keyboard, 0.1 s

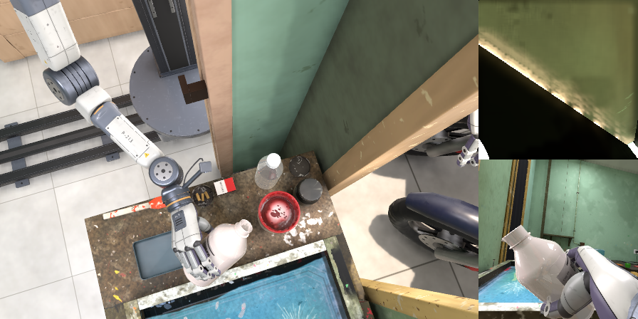R -38 939 -6, 60 53 -59, -12 -67 -73, 74, tips 17 1 124, 20 89 125, 3 90 125, -13 92 122, -28 87 110. L 388 683 215, 0 100 0, -30 0 96, 96, tips 15 12 123, 21 -106 124, 4 -106 125, -13 -107 122, -28 -104 102. Camera 1092, 1 97 23, 100 -1 0

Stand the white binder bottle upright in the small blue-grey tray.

R> a10 r1 s1 i2 e2 l4 x15
